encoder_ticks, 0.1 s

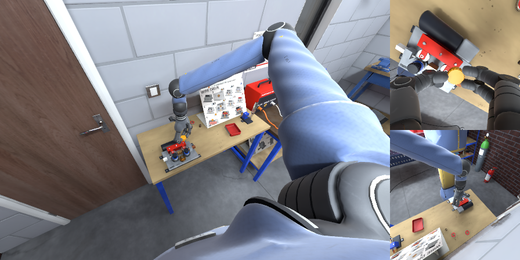R joints 101 39 -123 110 -64 -1 -146, 701 -236 116, 0 0 -100, 56 -83 0, 26, tips 0 -25 158, 15 23 160, -15 23 160. Torso joints 820. Base. Camera 130 -42 816, 62 -30 -72, -44 -90 0
3197,2497,652,3296,1325,2042,384,26,0,-25,158,15,23,160,-15,23,160,820,0,0,2048

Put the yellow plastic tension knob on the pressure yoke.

3197,2455,651,3291,1336,2047,307,11,0,-10,151,15,10,154,-15,9,153,817,0,0,2048
